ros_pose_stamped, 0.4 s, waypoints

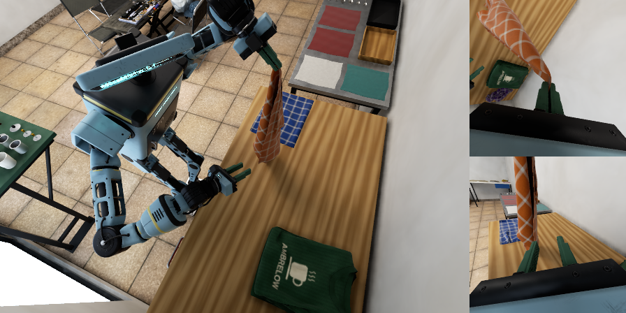R 537 -124 1076, 51 83 -24, 85 -43 30, 37. L 570 62 1403, 70 -1 -72, 67 38 64, 2. Base. Camera 697 -492 1852, -24 45 -86, 92 38 -5
right_pose: {position: {x: 0.5370, y: -0.1240, z: 1.0761}, orientation: {x: -0.619, y: -0.489, z: -0.577, w: 0.212}}
right_gripper: {position: 0.0366}
left_pose: {position: {x: 0.5698, y: 0.0619, z: 1.4027}, orientation: {x: 0.519, y: 0.767, z: 0.206, w: 0.316}}
left_gripper: {position: 0.0019}
base: {forward: 0.0000, left: 0.0000, turn_left: 0.000}

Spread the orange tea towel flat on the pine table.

left_pose: {position: {x: 0.5697, y: 0.0618, z: 1.4028}, orientation: {x: 0.519, y: 0.767, z: 0.206, w: 0.316}}
left_gripper: {position: 0.0008}
base: {forward: 0.0002, left: -0.0002, turn_left: 0.000}
